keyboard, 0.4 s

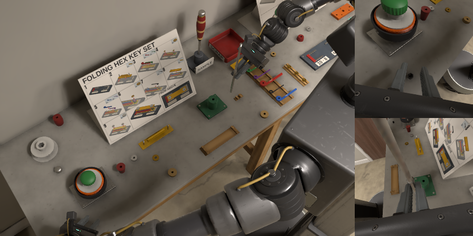R 226 1166 888, -62 64 -46, -60 0 80, 8. L -282 1301 370, 23 71 67, 95 0 -32, 28. Camera 1359, 0 86 51, 100 0 0

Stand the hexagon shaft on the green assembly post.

R> a48 f6 s13 l1 x8
